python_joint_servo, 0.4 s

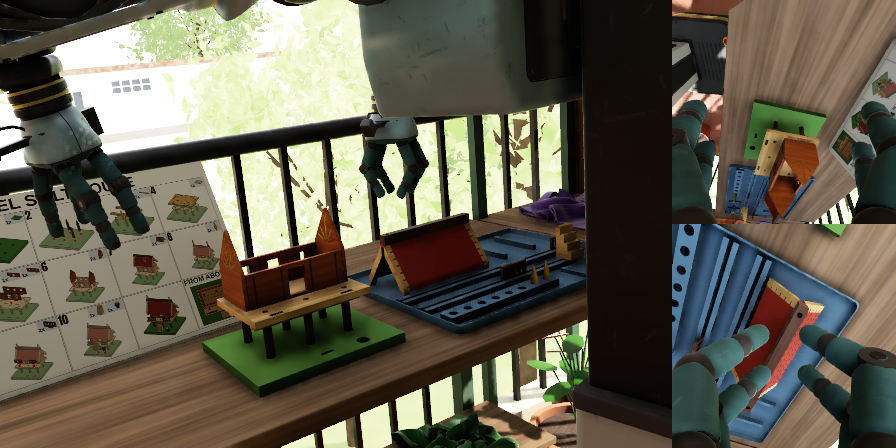R joints 71 60 -83 106 78 -82 30, 456 -260 192, 1 1 -100, 96 28 1, 22, tips 19 -19 131, 19 19 131, -19 19 131, -19 -19 131. L joints 47 71 -47 115 88 -88 -137, 423 277 258, 2 -21 -98, 100 7 0, 112, tips 19 66 131, 19 -66 131, -19 -66 131, -19 66 131. Torso joints 798. Base. Camera -298 556 398, 73 -65 -23, -68 -73 -11
right.servo_j([1.233, 1.048, -1.452, 1.849, 1.362, -1.436, 0.523])
right.gripper.move(0.022)
right.move_thumb(0.019, -0.019, 0.131)
right.move_index(0.019, 0.019, 0.131)
right.move_middle(-0.019, 0.019, 0.131)
right.move_ring(-0.019, -0.019, 0.131)
left.servo_j([0.814, 1.244, -0.823, 2.009, 1.533, -1.531, -2.396])
left.gripper.move(0.112)
left.move_thumb(0.019, 0.066, 0.131)
left.move_index(0.019, -0.066, 0.131)
left.move_middle(-0.019, -0.066, 0.131)
left.move_ring(-0.019, 0.066, 0.131)
torso.move(0.798)
base.move(0.000, 0.000, 0.000)

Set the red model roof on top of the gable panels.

right.servo_j([1.108, 1.139, -1.456, 1.714, 1.336, -1.291, 0.773])
left.servo_j([0.814, 1.244, -0.824, 2.008, 1.532, -1.531, -2.396])
left.gripper.move(0.111)
